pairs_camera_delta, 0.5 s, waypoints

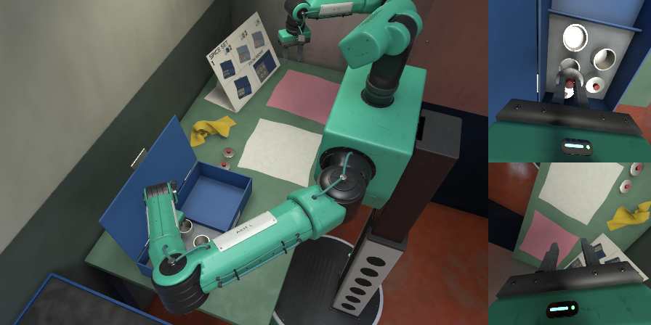R 183 -397 1481, 1 63 78, -95 25 -19, 44. L -241 227 1271, 1 63 78, 93 28 -24, 16. Base. Camera 2135, -1 -62 -78

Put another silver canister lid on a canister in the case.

R: position x=+0 y=+0 z=+0 rotation rx=+0.1 ry=+0.3 rz=+0.2 | L: position x=+1 y=+28 z=+36 rotation rx=+0.1 ry=-0.4 rz=+0.1 grip=-6 | base forward=+0 left=+0 turn_left=+0.0
